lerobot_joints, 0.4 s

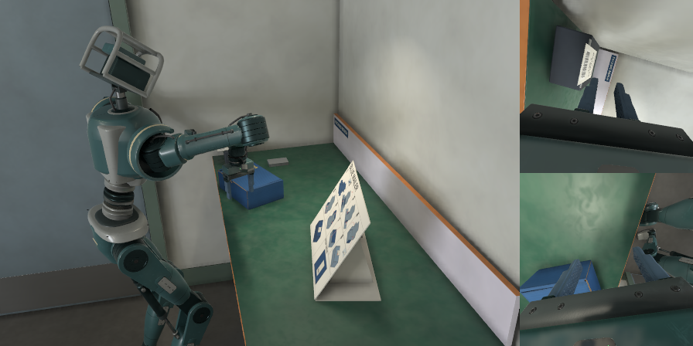R joints 111 43 -125 124 92 -65 -12, 362 -169 123, 0 0 -100, -100 3 0, 85. L joints 69 78 -111 103 -71 -37 64, 532 386 128, 97 -19 -12, 12 -1 99, 28. Torso joints 409. Base. Camera -436 -1577 944, 49 77 -42, 83 -56 -6
{"right_j1.pos": 110.9, "right_j2.pos": 42.6, "right_j3.pos": -125.2, "right_j4.pos": 123.9, "right_j5.pos": 91.6, "right_j6.pos": -64.7, "right_j7.pos": -12.2, "right_grip.pos": 77, "left_j1.pos": 68.9, "left_j2.pos": 78.0, "left_j3.pos": -111.1, "left_j4.pos": 102.7, "left_j5.pos": -71.2, "left_j6.pos": -37.1, "left_j7.pos": 64.2, "left_grip.pos": 26, "t1.pos": 409.2, "forward.pos": 0.0, "left.pos": 0.0, "turn_left.pos": 0.0}

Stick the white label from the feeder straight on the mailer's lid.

{"right_j1.pos": 110.9, "right_j2.pos": 42.6, "right_j3.pos": -125.2, "right_j4.pos": 123.9, "right_j5.pos": 91.6, "right_j6.pos": -64.7, "right_j7.pos": -12.2, "right_grip.pos": 77, "left_j1.pos": 69.3, "left_j2.pos": 77.8, "left_j3.pos": -110.8, "left_j4.pos": 100.8, "left_j5.pos": -73.0, "left_j6.pos": -35.4, "left_j7.pos": 63.4, "left_grip.pos": 26, "t1.pos": 409.2, "forward.pos": 0.0, "left.pos": 0.0, "turn_left.pos": 0.0}
